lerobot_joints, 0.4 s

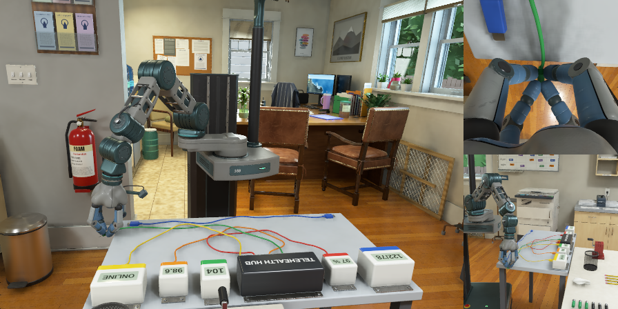R joints 99 -52 45 100 9 29 5, 290 -512 13, -4 -17 -99, 55 -83 12, 10, tips 0 -17 157, 18 0 156, 0 11 153, -11 0 153. Torso joints 575. Base. Camera 1267 -503 509, -89 37 -26, 38 92 3
{"j1.pos": 99.1, "j2.pos": -52.0, "j3.pos": 45.3, "j4.pos": 100.1, "j5.pos": 9.3, "j6.pos": 28.6, "j7.pos": 5.0, "grip.pos": 6, "thumb_x.pos": 0.0, "thumb_y.pos": -17.3, "thumb_z.pos": 156.6, "index_x.pos": 17.7, "index_y.pos": 0.0, "index_z.pos": 156.2, "middle_x.pos": 0.0, "middle_y.pos": 11.3, "middle_z.pos": 153.0, "ring_x.pos": -10.7, "ring_y.pos": 0.0, "ring_z.pos": 153.2, "t1.pos": 574.6, "forward.pos": 0.0, "left.pos": 0.0, "turn_left.pos": 0.0}

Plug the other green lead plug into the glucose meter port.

{"j1.pos": 98.8, "j2.pos": -53.1, "j3.pos": 39.4, "j4.pos": 103.0, "j5.pos": 9.8, "j6.pos": 31.8, "j7.pos": 5.8, "grip.pos": 5, "thumb_x.pos": 0.0, "thumb_y.pos": -14.0, "thumb_z.pos": 155.0, "index_x.pos": 13.2, "index_y.pos": 0.0, "index_z.pos": 154.6, "middle_x.pos": 0.0, "middle_y.pos": 13.7, "middle_z.pos": 154.4, "ring_x.pos": -13.1, "ring_y.pos": 0.0, "ring_z.pos": 154.6, "t1.pos": 574.6, "forward.pos": 0.1, "left.pos": 0.0, "turn_left.pos": 0.0}
